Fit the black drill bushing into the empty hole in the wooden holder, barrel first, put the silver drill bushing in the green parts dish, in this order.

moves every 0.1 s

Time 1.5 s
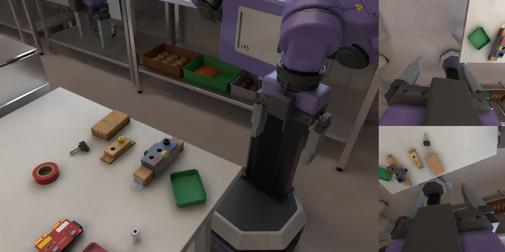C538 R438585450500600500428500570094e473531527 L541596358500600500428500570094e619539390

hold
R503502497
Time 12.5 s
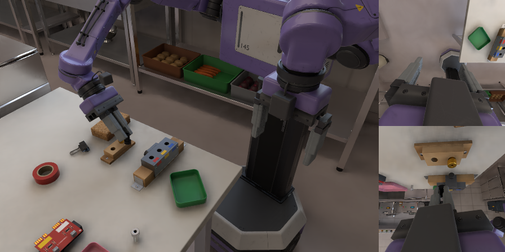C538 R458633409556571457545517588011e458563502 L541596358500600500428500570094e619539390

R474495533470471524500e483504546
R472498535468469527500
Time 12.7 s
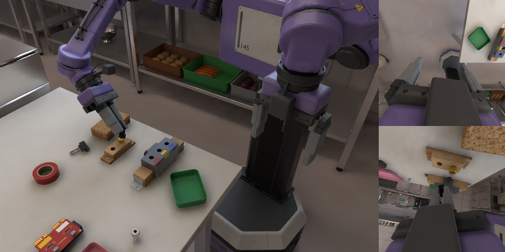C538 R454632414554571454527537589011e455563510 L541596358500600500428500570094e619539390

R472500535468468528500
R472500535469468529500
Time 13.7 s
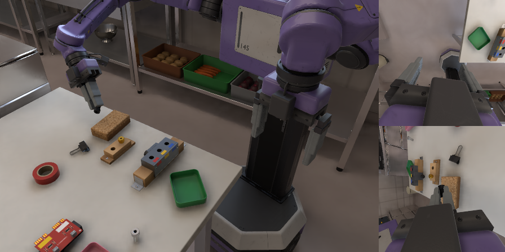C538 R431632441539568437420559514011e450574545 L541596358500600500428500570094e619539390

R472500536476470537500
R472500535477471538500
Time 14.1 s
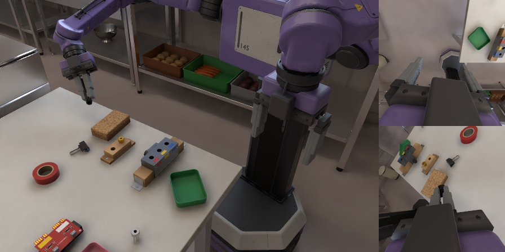C538 R422632452532565432405521475011e453579556 L541596358500600500428500570094e619539390

R482516523486481526500
R489527515492489516500
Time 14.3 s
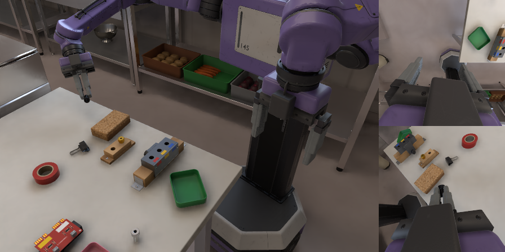C538 R420634456530564430407505464011e454581559 L541596358500600500428500570094e619539390

R494532507
R498530503499498503500
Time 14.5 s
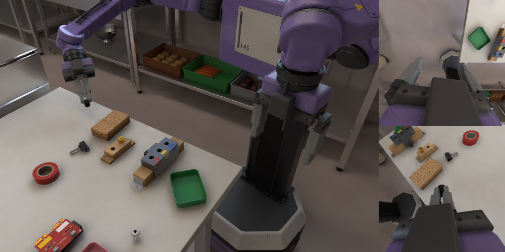C538 R419640457530564429408501462011e454582559 L541596358500600500428500570094e619539390

R499521501
hold
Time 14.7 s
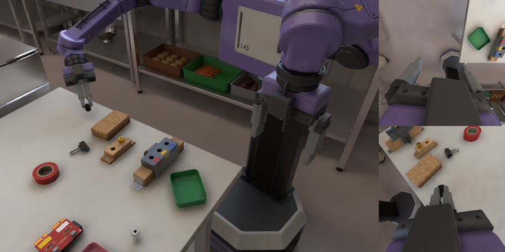C538 R419643457530564430408500461011e453583558 L541596358500600500428500570094e619539390

hold
hold
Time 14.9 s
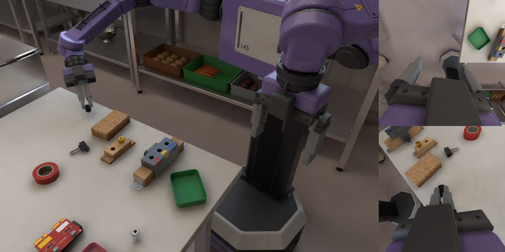C538 R419644457530564430408500461011e453583558 L541596358500600500428500570094e619539390

hold
hold
hold
R501500500
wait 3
R501504500
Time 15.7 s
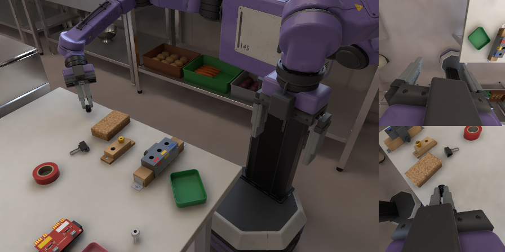C538 R419644457530564430408500461011e453583558 L541596358500600500428500570094e619539390

R501509501
R501514501
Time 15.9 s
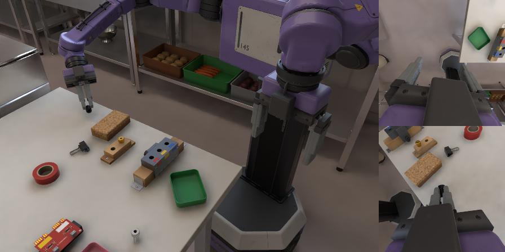C538 R419645457530564430408500461011e453583558 L541596358500600500428500570094e619539390

R500515502
R500514501e499506499
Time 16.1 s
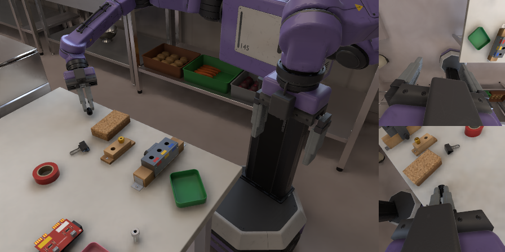C538 R419647457530564430408500461011e453584557 L541596358500600500428500570094e619539390

R500511501500500500515e499505499
Re499504499
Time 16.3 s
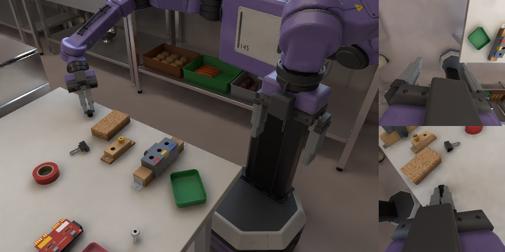C538 R419649458530564430408500461013e453585557 L541596358500600500428500570094e619539390

R500503500
hold
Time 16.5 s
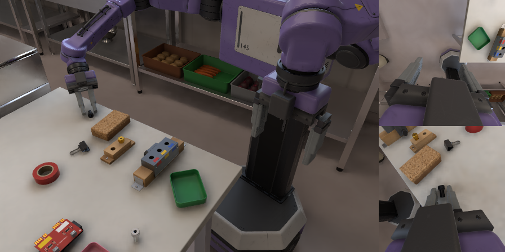C538 R419650458530564430408501461026e453585557 L541596358500600500428500570094e619539390

hold
hold
R500494500
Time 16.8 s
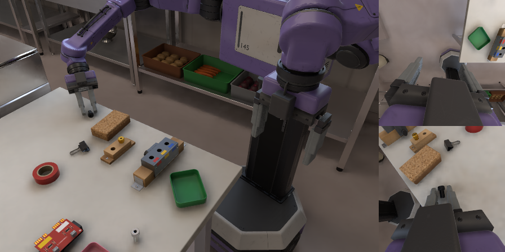C538 R419650458530564429408500461026e453585557 L541596358500600500428500570094e619539390

R500485500
R500472500
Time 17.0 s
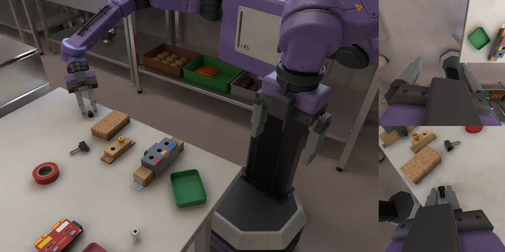C538 R419649458530564430408501461026e453585557 L541596358500600500428500570094e619539390

R500464500501500501503
R501466499507500503500
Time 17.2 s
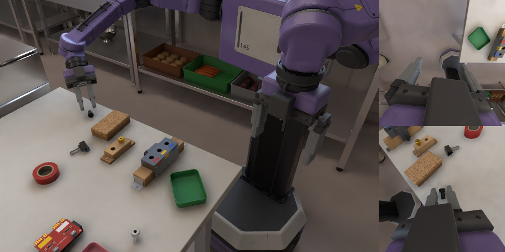C538 R419643458530565430408500461028e453584559 L541596358500600500428500570094e619539390

R501474499516500506507
R501487498527499511500
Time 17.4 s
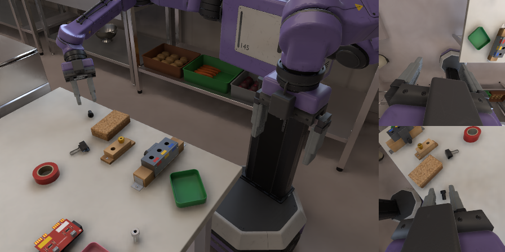C538 R419638458528569434408500461035e454582559 L541596358500600500428500570094e619539390

R500497498536499516500e492473469
R499502499542500519500
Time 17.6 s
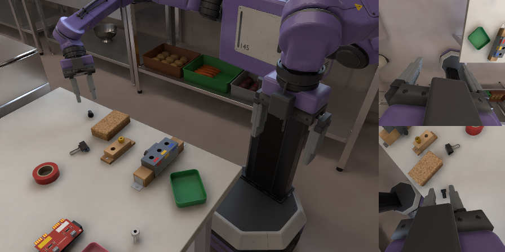C538 R420638457524581447408501461035e453578555 L541596358500600500428500570094e619539390

R499503501545500520500
R498502502547500521500
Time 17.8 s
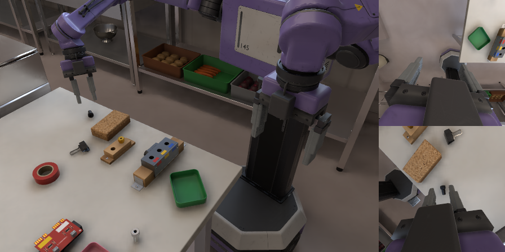C538 R420638457515593467408501460035e451572548 L541596358500600500428500570094e619539390

R498501502547500521500
R497499502548500521500e508468417
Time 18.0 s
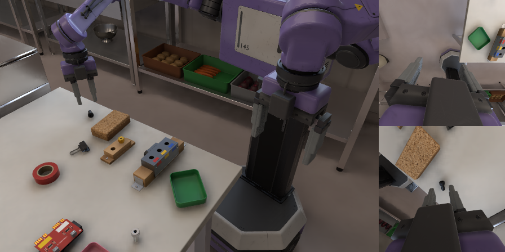C538 R419639457504600492408500460035e451566537 L541596358500600500428500570094e619539390

R498497502547500521500
R499495501547499521500
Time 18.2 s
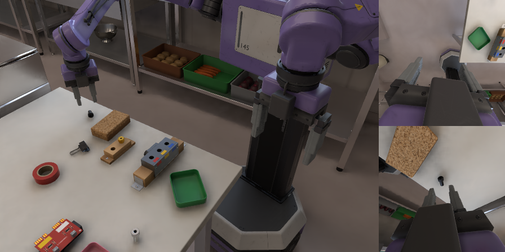C538 R419638458493598517408500461035e453562523 L541596358500600500428500570094e619539390

R500495500546499520500
R501498499541499518500
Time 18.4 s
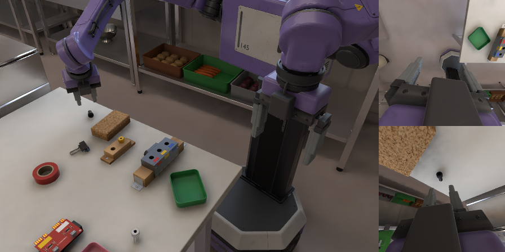C538 R419638458483590541408500460035e456560510 L541596358500600500428500570094e619539390

R501503498534499514500
R501511498523499510500e517522455
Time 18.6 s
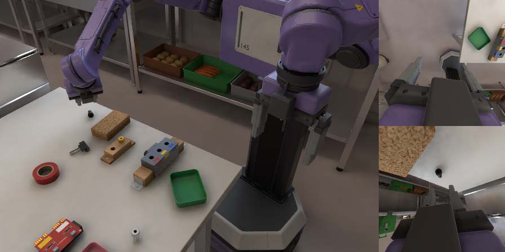C538 R419638458475577558408500460035e461561498 L541596358500600500428500570094e619539390

R501516499e508521475
R501515500
